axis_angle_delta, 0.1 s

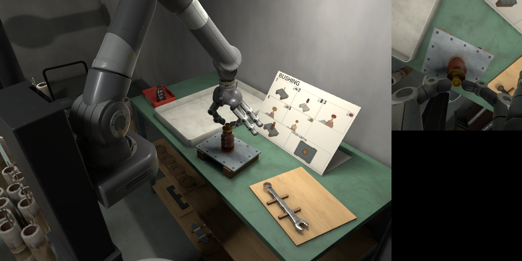R 574 11 180, 0 0 -100, 30 -95 1, 18, tips 0 -22 158, 30 125 157, 0 19 160, -30 124 157. Base. Camera -218 -651 885, 56 60 -58, 70 -71 -6

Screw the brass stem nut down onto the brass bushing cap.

position: 0.1 0.1 0.0; rotation: 0.01 0.00 1.00 26.5; gripper: 1.8; thumb: 0.0 0.1 0.0; index: 0.0 0.0 -0.1; middle: 0.0 0.0 0.0; ring: 0.0 -0.1 0.1
base: 0.0 0.0 0.0
